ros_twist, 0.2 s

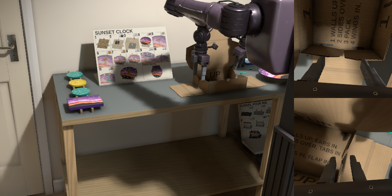R 545 -117 99, 27 7 -96, 42 -91 5, 28. L 523 116 77, 0 -1 -100, -100 -7 0, 73. Base. Camera -997 885 695, 87 -28 -41, -30 -95 2

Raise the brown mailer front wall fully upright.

right_twist: {linear: {x: -0.028, y: -0.008, z: 0.014}, angular: {x: -0.12, y: 0.10, z: 0.71}}
right_gripper: {position: 0.032}
left_twist: {linear: {x: 0.000, y: 0.000, z: 0.000}, angular: {x: 0.00, y: 0.00, z: 0.00}}
left_gripper: {position: 0.073}
cmd_vel: {linear: {x: 0.000, y: 0.000}, angular: {z: 0.00}}
